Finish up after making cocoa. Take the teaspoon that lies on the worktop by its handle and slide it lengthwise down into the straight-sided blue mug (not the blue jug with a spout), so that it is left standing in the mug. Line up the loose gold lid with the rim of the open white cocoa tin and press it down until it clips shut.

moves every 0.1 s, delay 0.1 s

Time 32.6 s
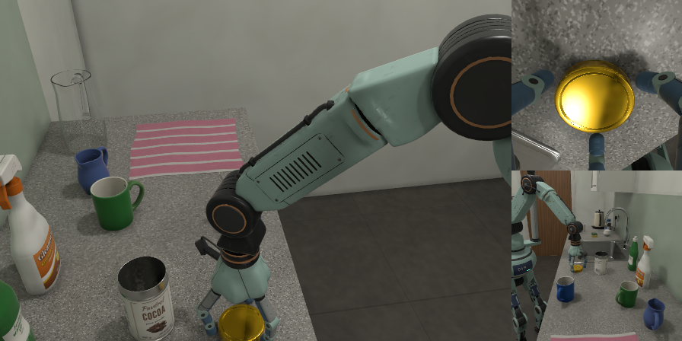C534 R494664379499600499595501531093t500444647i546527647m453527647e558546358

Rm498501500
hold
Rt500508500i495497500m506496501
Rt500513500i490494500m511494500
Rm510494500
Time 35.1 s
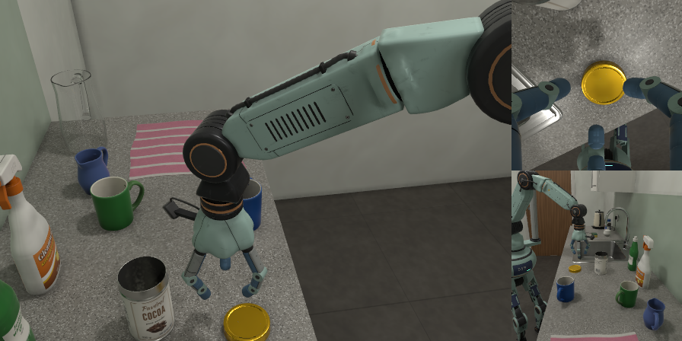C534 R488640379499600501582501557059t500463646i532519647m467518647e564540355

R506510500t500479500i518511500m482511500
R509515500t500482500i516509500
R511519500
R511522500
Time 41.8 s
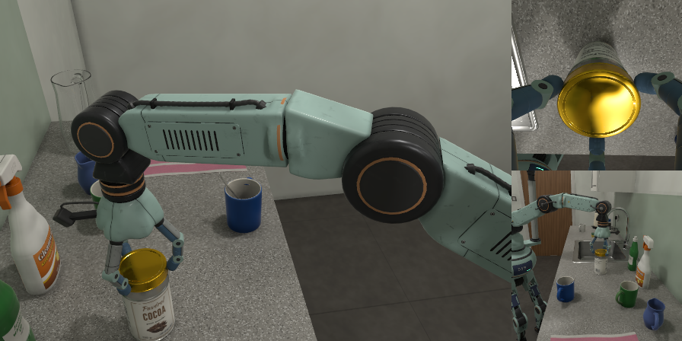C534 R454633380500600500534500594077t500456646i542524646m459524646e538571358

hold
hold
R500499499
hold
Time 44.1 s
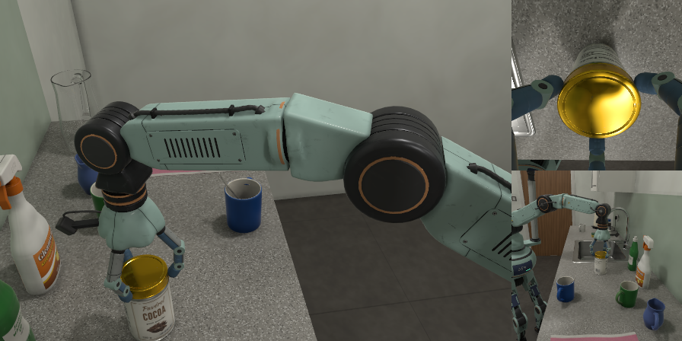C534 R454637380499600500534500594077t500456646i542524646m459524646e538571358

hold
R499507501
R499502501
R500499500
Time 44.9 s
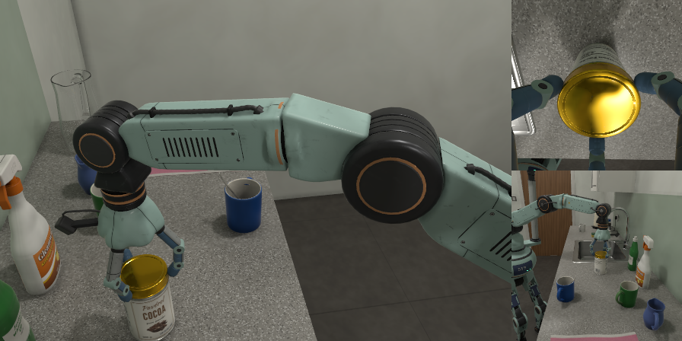C534 R454637380500600500534500594077t500456646i542524646m459524646e538571358

hold
R497499501
R494499502
R494501502
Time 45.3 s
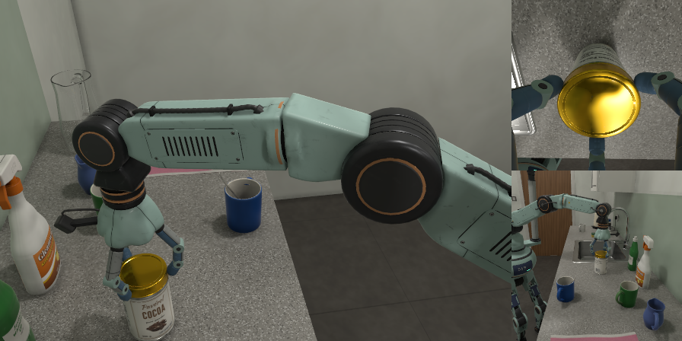C534 R454636380500600500534500594077t500456646i542524646m459524646e538572358

R496503501
R499502501
hold
hold
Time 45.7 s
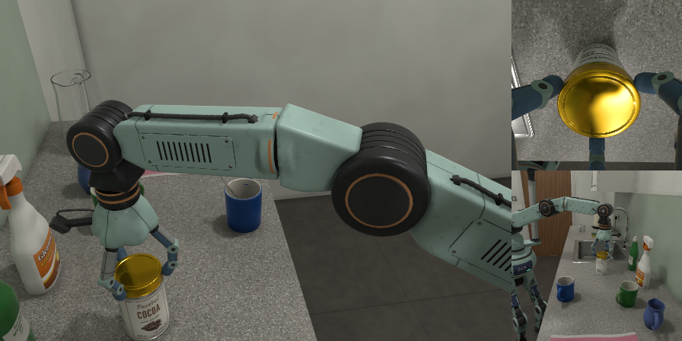C534 R452637381500600500534500594077t500456646i542524646m459524646e536576358

hold
Rt500518496i476486494m524486494
Rt500501500i500500501m500500501
Rt500498500i502501500m498501500
Rt500496500i503502500m497502500
Rt500489500i508505500m492505500
Rt500485501i510506500m490506500
Rt500490501i505503500m493504500
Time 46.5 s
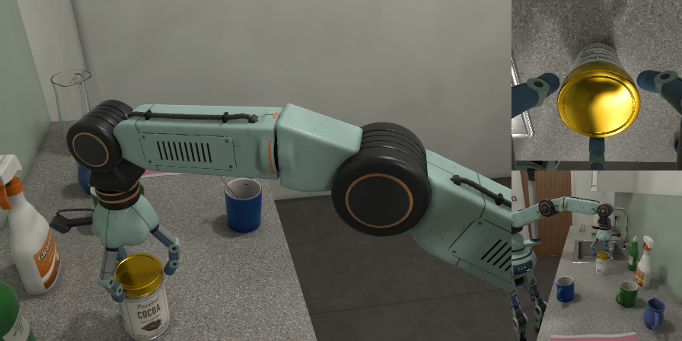C534 R452637381500600500534500594088t500450646i546526647m455526647e536576358

Rt500497500m498501499
Rm500499500
hold
R500498500
R501493499500500501500
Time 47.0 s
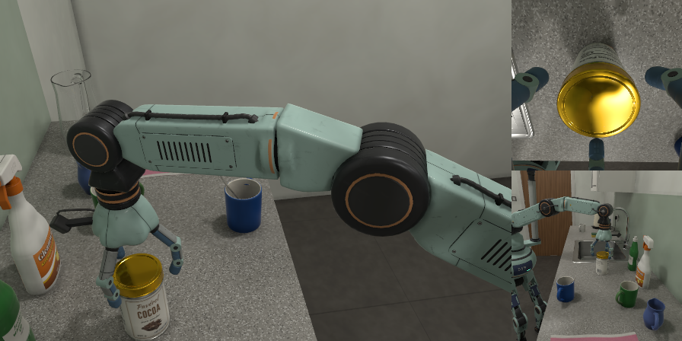C534 R452637381500600500534500594102t500441646i551530647m449529647e536576358

R501487499500500502500
R502481499501500503500
R503478499502500506500
R504475499503500510500
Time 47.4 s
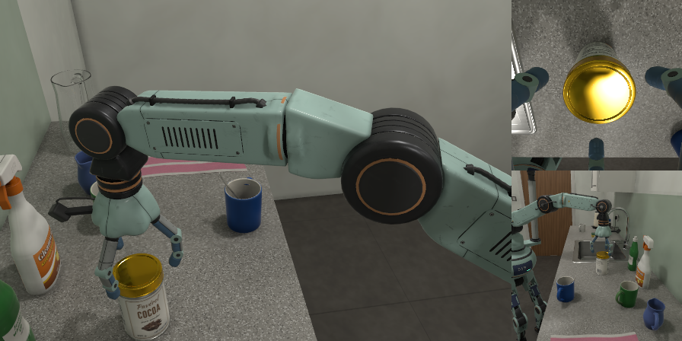C534 R452631381496600501534500594102t500441646i551530647m449529647e538571358

R506474499503500513500
R507476498504499515500
R508477498505499517500
R509478497505500517500
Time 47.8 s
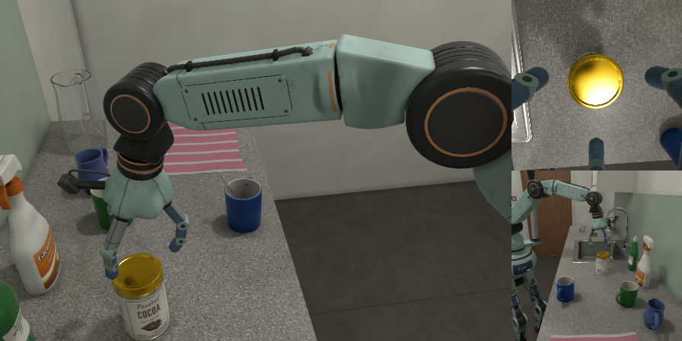C534 R454620380475597507533502594102t500441646i551530647m449529647e551551355

R508478497505500517500
R508479497505500517500
R508481498504500517500
R508482498504500515500
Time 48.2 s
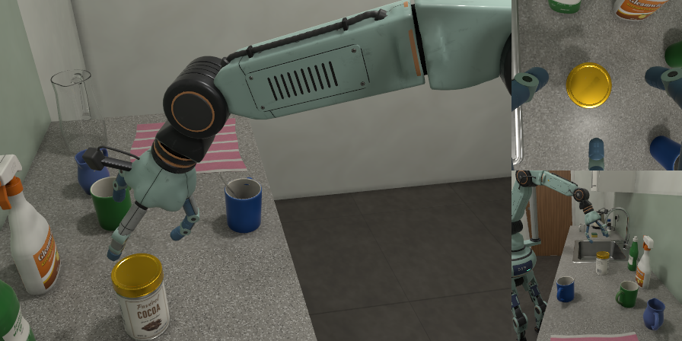C534 R457610379451586514533503594102t500441646i551529647m449529647e568536351

R508483498504500513500
R507485497503500511500
R506487498502500509500
R506488498502500507500
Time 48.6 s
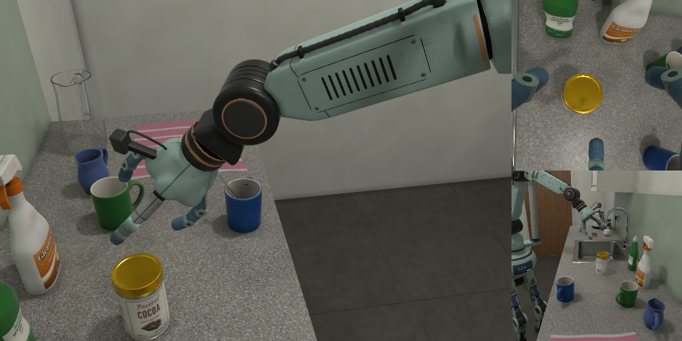C534 R460603379436574519532504595102t500441646i551529647m449529647e580529348

R504492499501500504500
R502496499
hold
hold
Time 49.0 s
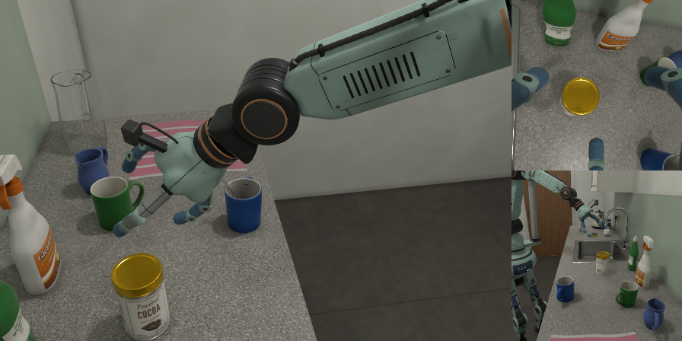C534 R462600378432571519532505595102t500441646i551529647m449529647e584527347

hold
hold
hold
hold
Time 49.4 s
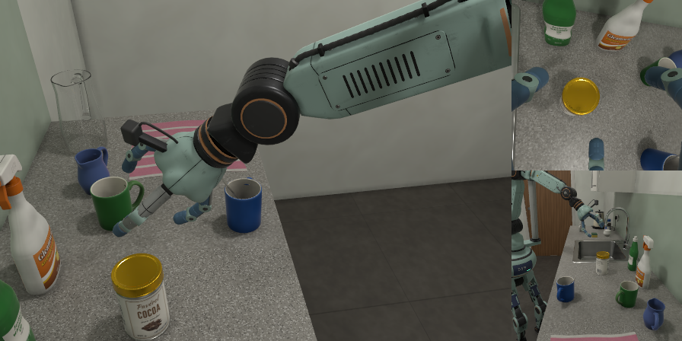C534 R462600378432571519532505595102t500441646i551529647m449529647e584527347

hold
hold
hold
hold
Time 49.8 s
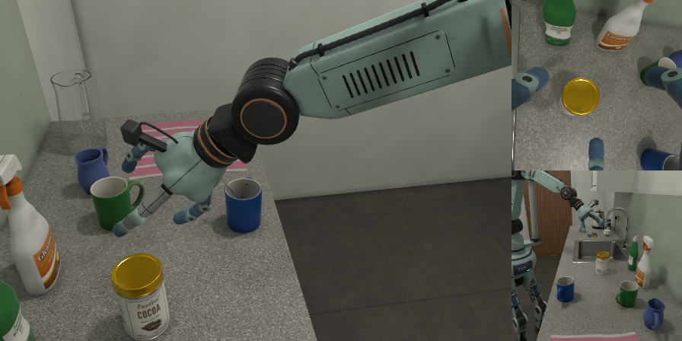C534 R462600378432571519532505595102t500441646i551529647m449529647e584527347

done
